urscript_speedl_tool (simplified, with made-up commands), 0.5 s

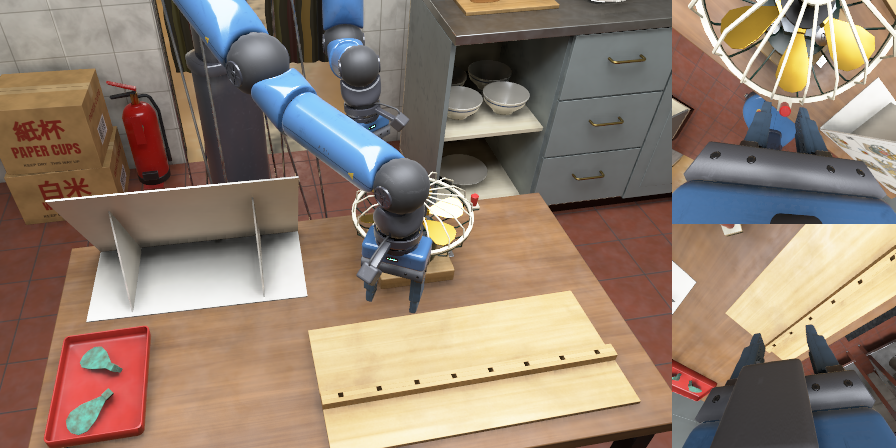R 83 730 644, 0 100 1, 94 0 -35, 60. L 56 748 999, 9 99 -10, -77 0 -64, 35. Base. Camera 901, -1 67 75, 100 1 0

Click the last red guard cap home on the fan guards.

right: speedl(in_tool([0.000, 0.000, 0.000, 0.00, 0.00, 0.00]), a=5)
right: rq_move(92)
left: speedl(in_tool([0.000, -0.096, -0.076, -0.06, 0.04, -0.34]), a=5)
left: rq_move(91)
set_base([0.000, 0.000, 0.000])
